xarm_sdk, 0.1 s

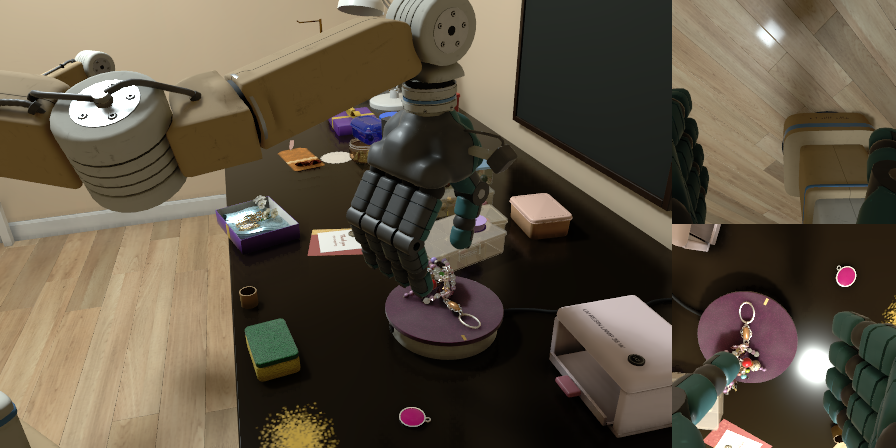R 428 -756 923, 1 -1 -100, -94 34 -1, 85, tips 0 -57 180, 43 54 184, 14 54 184, -14 54 184, -43 54 184. L 644 242 772, -11 0 -99, 0 -100 0, 156, tips 0 97 180, 43 -93 183, 14 -93 183, -14 -93 183, -43 -93 183. Camera -147 -1031 1282, 72 52 -45, 56 -83 -6
right.set_servo_cartesian([427.8, -756.3, 923.4, -179.1, -0.1, -109.6])
right.set_gripper_position(460)
right.move_thumb(0.0, -56.6, 180.2)
right.move_index(42.7, 53.8, 183.9)
right.move_middle(14.2, 53.8, 183.9)
right.move_ring(-14.2, 53.8, 183.9)
right.move_little(-42.7, 53.8, 183.9)
left.set_servo_cartesian([643.5, 241.8, 772.3, 179.9, 6.4, -0.1])
left.set_gripper_position(850)
left.move_thumb(0.0, 96.6, 180.2)
left.move_index(42.7, -93.4, 183.4)
left.move_middle(14.2, -93.4, 183.4)
left.move_ring(-14.2, -93.4, 183.4)
left.move_little(-42.7, -93.4, 183.4)

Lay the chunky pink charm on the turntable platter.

right.set_servo_cartesian([429.1, -751.3, 935.0, -179.3, 0.4, -109.5])
right.set_gripper_position(464)
right.move_thumb(0.0, -56.8, 180.7)
right.move_index(42.7, 54.2, 183.9)
right.move_middle(14.2, 54.2, 183.9)
right.move_ring(-14.2, 54.2, 183.9)
right.move_little(-42.7, 54.2, 183.9)
left.set_servo_cartesian([643.7, 241.4, 772.3, 180.0, 6.4, -0.1])
